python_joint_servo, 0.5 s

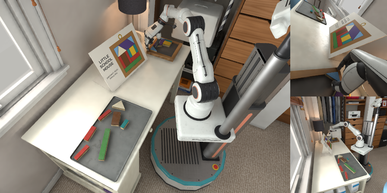R joints 75 47 65 7 97 -143, 341 -576 825, 0 1 -100, 88 48 0, 29, tips 21 32 176, 21 102 178, 8 61 105, -14 57 94, -30 55 85. Torso joints 404. Base. Camera 388 651 1760, 0 -61 -79, -100 -3 3
arm.servo_j([1.310, 0.826, 1.132, 0.121, 1.685, -2.501])
arm.gripper.move(0.029)
arm.move_thumb(0.021, 0.032, 0.176)
arm.move_index(0.021, 0.102, 0.178)
arm.move_middle(0.008, 0.061, 0.105)
arm.move_ring(-0.014, 0.057, 0.094)
arm.move_little(-0.030, 0.055, 0.085)
torso.move(0.404)
base.move(0.000, 0.000, 0.000)

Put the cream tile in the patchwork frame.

arm.servo_j([1.307, 0.783, 1.121, 0.097, 1.736, -2.480])
arm.gripper.move(0.043)
arm.move_thumb(0.021, 0.020, 0.176)
arm.move_index(0.021, 0.113, 0.178)
arm.move_middle(0.008, 0.062, 0.105)
